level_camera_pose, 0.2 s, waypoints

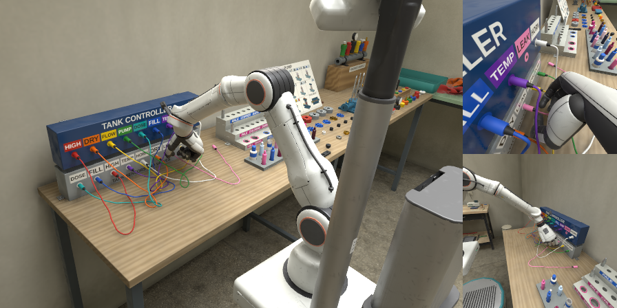R -193 694 1284, -51 84 21, 67 22 71, 5, tips 24 48 154, 25 87 157, 9 61 105, -14 57 94, -31 56 85. Base. Camera 746, 3 46 89, 100 -6 0
R452673571449584521567522571005t500500500i500500500m500500500r500500500l500500500 B500500500

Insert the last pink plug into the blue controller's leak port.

R458671568449584521567523571005t500501500r500500499
